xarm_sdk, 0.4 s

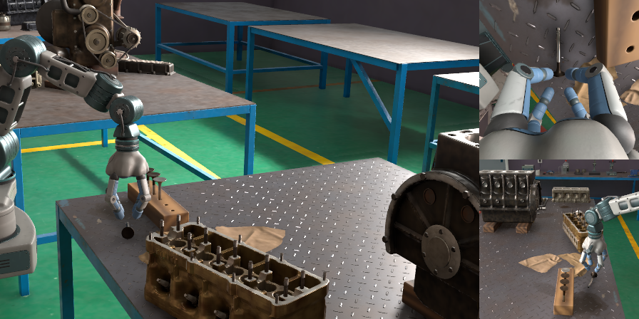R 400 -62 829, -4 -12 -99, 44 -89 9, 37, tips 0 -28 158, 28 0 157, 0 28 157, -28 0 158. Camera -153 -1674 1501, 45 84 -30, 88 -47 4
arm.set_servo_cartesian([399.6, -61.9, 828.5, 175.0, 4.8, 26.0])
arm.set_gripper_position(195)
arm.move_thumb(0.0, -28.0, 157.7)
arm.move_index(28.3, 0.0, 157.0)
arm.move_middle(0.0, 27.8, 156.9)
arm.move_ring(-27.9, 0.0, 157.5)

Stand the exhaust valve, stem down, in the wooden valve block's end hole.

arm.set_servo_cartesian([405.3, -43.5, 834.3, 194.7, -14.0, 24.3])
arm.set_gripper_position(194)
arm.move_thumb(0.0, -27.7, 157.2)
arm.move_index(28.0, 0.0, 157.0)
arm.move_middle(0.0, 27.7, 157.9)
arm.move_ring(-27.8, 0.0, 157.6)
